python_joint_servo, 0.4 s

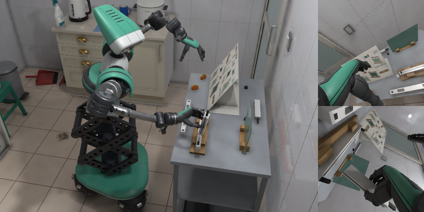R joints 41 118 -54 136 -58 -33 79, 514 -390 959, 87 -44 -20, 47 87 14, 25, tips 16 25 124, 21 66 125, 4 65 125, -13 63 122, -28 63 109. L joints 134 16 -80 91 83 -98 74, 495 -49 1128, 0 0 -100, -100 0 0, 96, tips 15 12 123, 21 -106 124, 4 -106 125, -13 -107 122, -28 -104 102. Torso joints 162. Base. Camera 232 -1636 2049, 4 79 -61, 100 -6 -1
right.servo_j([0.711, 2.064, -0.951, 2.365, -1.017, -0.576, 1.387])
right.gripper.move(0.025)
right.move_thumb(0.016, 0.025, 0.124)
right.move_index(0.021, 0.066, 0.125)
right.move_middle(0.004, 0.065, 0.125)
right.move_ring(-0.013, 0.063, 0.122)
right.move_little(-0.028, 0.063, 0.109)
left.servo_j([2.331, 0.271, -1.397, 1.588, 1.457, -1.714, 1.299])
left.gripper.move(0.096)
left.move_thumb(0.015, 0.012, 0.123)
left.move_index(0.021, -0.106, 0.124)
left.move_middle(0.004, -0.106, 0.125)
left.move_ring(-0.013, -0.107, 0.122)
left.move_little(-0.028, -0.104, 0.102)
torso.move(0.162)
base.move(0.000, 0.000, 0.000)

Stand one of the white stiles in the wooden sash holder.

right.servo_j([0.765, 2.152, -1.085, 2.296, -1.621, -0.597, 1.749])
right.gripper.move(0.011)
right.move_thumb(0.014, 0.048, 0.117)
right.move_index(0.020, 0.052, 0.121)
right.move_middle(0.004, 0.059, 0.123)
right.move_ring(-0.012, 0.060, 0.121)
